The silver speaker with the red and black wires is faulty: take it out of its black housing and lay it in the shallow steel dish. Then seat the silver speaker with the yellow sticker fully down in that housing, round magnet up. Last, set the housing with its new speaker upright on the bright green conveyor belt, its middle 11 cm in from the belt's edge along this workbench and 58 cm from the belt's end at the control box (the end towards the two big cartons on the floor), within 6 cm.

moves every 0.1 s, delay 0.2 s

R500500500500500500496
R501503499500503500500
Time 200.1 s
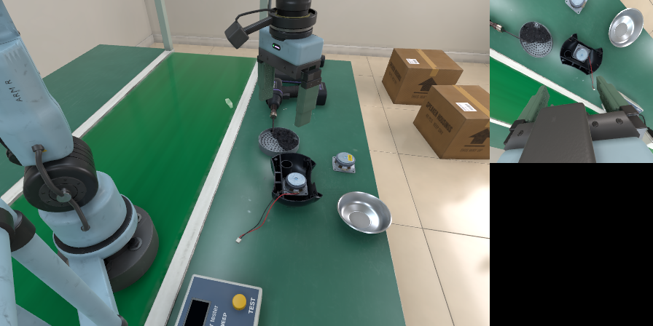C543 R516569357500600500556500417094

R503508498500508500486
R506518496500517500500
R509529495500526500479
R512539493500535500500
R515544492500540500489
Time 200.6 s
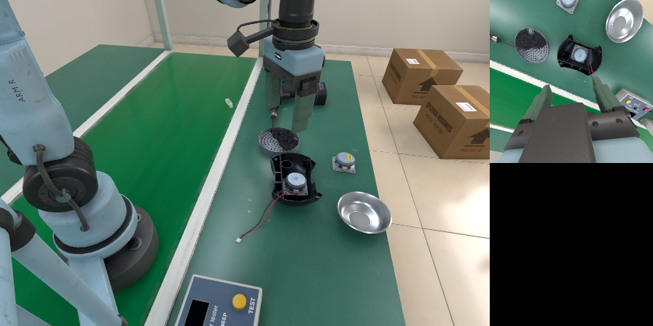C543 R518574356500600500541500409073

R515544491500541500500
R513541491500538500497
R510532493500530500500
R507521496500520500500
R504511498500511500500
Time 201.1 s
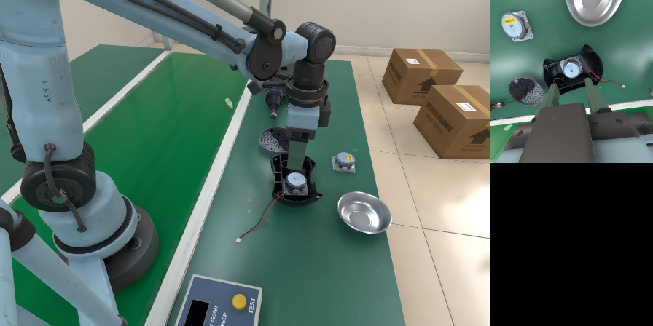C543 R525595352500600500476500403052

hold
R500501500500501500500
R500500500
hold
R500501500
R500506500
R500513501
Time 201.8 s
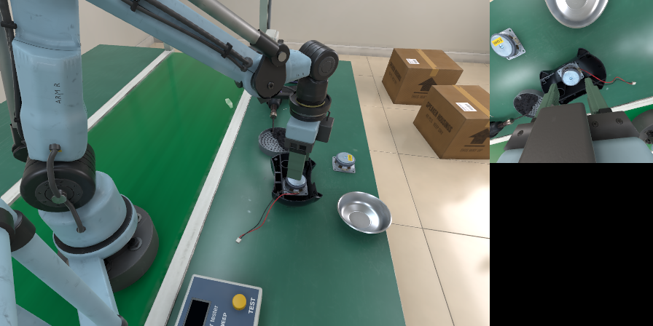C543 R526600351500600500462500408052

R500520501
R500524501
R500521500
R500516500
hold
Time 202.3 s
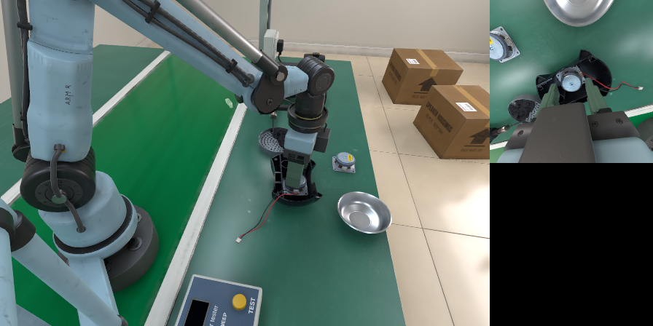C543 R526607351500600500462500407052

R500503500
R500500500500500500479
hold
hold
hold
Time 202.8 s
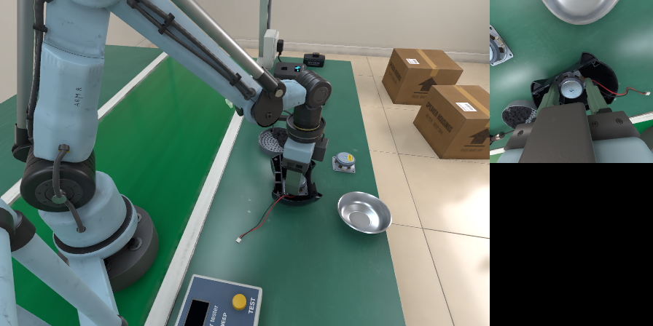C543 R526611351500600500462500407052

hold
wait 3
R500494500
R500486500
R500476500
R501467499
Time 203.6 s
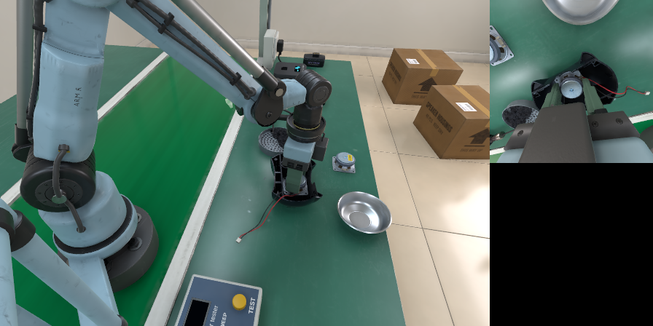C543 R526611351500600500462500407044

R508462493
R518464486
R530478477
R540493471
R544502467
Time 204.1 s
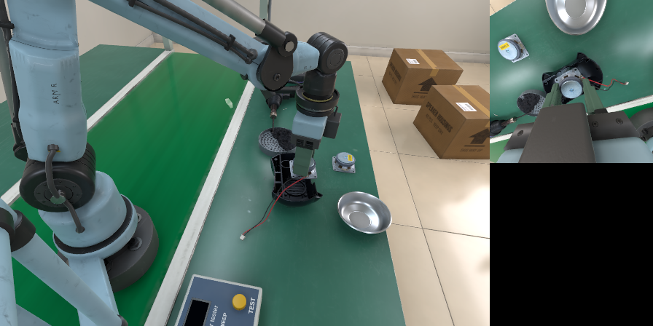C543 R530595349500600500462500407044

R543505467
R539511470
R533517476
R520518485
R508515493
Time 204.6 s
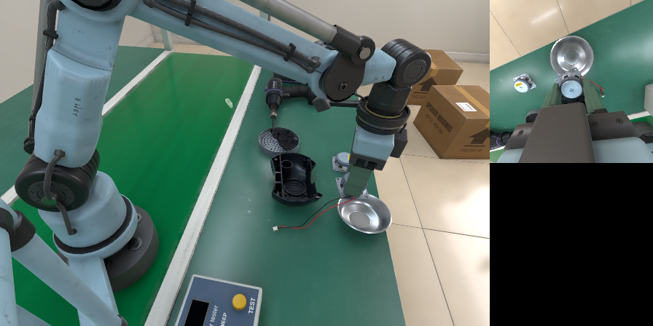C543 R550595333499600500462500407044

R502509499
hold
hold
hold
hold
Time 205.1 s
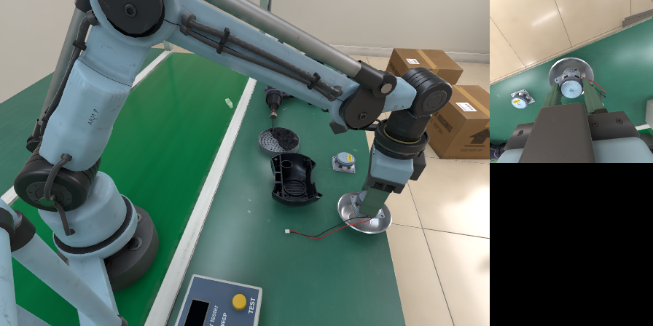C543 R556601329500600500462500407044

hold
R500505500
R500510500
R500515500
R500517500
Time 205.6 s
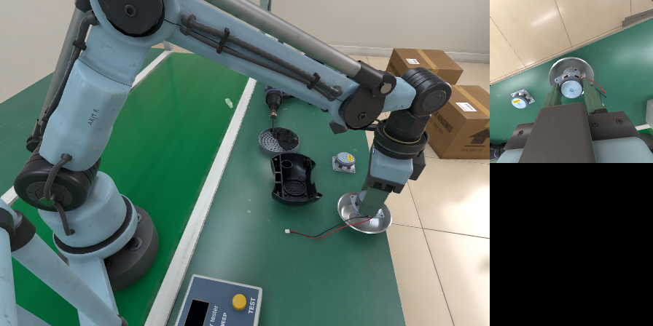C543 R556602329500600500462500407044

R500516500
R500512500500500500510
R500506500500500500506
hold
hold
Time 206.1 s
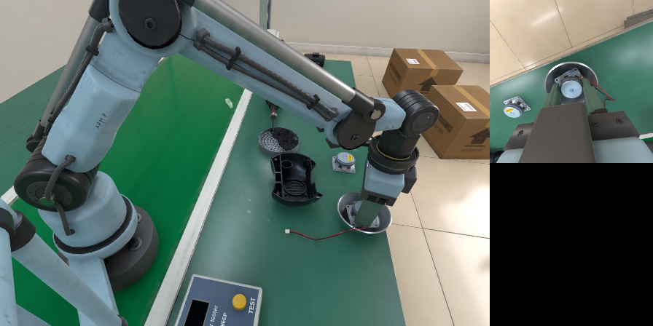C543 R556609329500600500462500407044

hold
hold
hold
R500495500
R500487500
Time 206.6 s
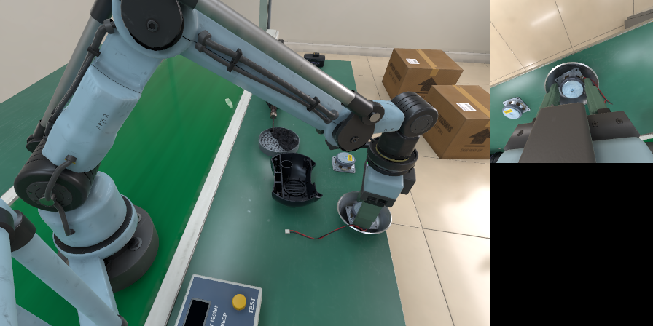C543 R556610329500600500462500407049

R500476502
R500469508500501500503
R502472524500503500503
R503482539500504500500
R504493549500505500500
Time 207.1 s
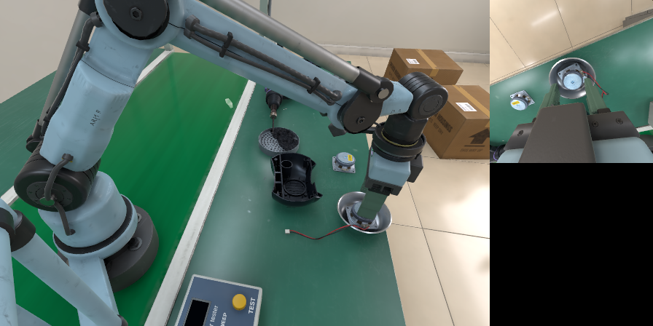C543 R556601330500600500462500408050

R504500551500506500500
R505503553500506500500
R504504551500505500503
R504508547501505500500
R503511539501504499500
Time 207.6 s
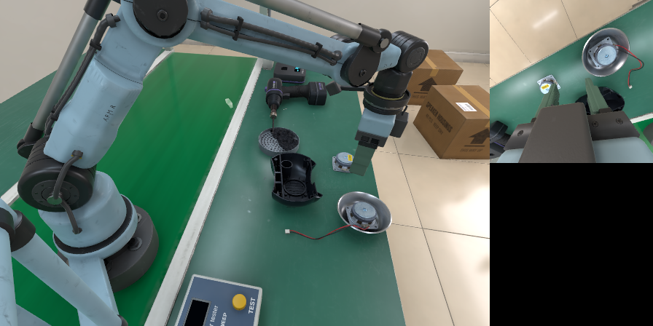C543 R558597354500600499453499412053

R502513525
R501512512500501500500
hold
R500503500
hold
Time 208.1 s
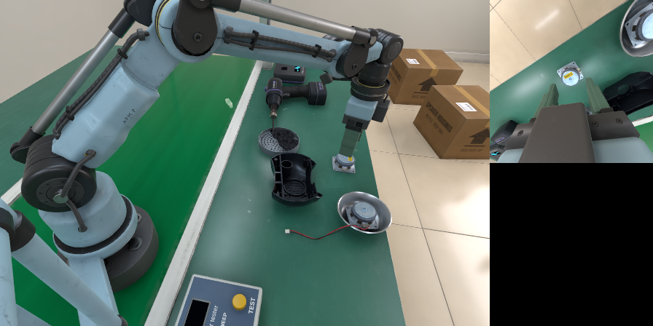C543 R559602370500600500448500414056

hold
hold
R500505500
R500511500
R500518501
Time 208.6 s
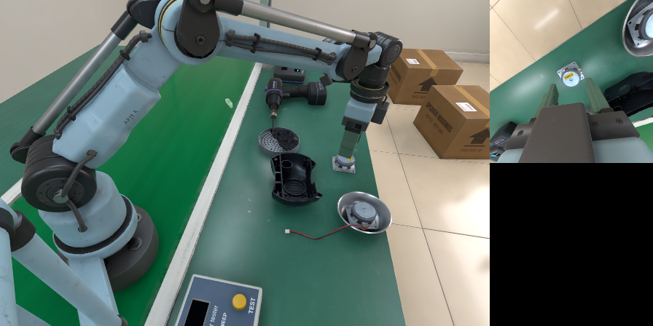C543 R559603370500600500448500414056

R500521501
R500520500
R500515500
R500508500
R500503500
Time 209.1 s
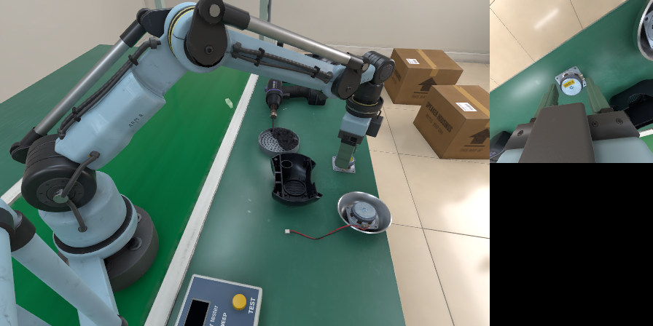C543 R559612371500600500448500414056

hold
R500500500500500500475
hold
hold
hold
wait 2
